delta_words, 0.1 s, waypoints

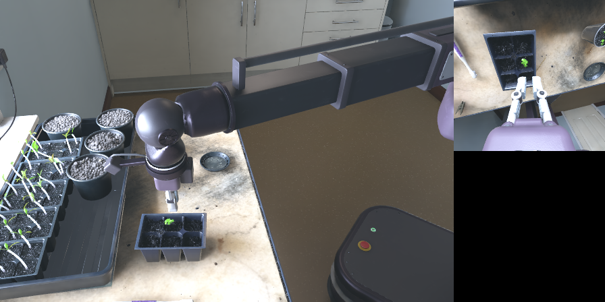R -100 494 490, -1 99 15, -2 -15 99, 10. Camera 1407, 0 61 79, 100 0 0

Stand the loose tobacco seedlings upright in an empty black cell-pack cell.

R up 32 tipaway 0 open 1
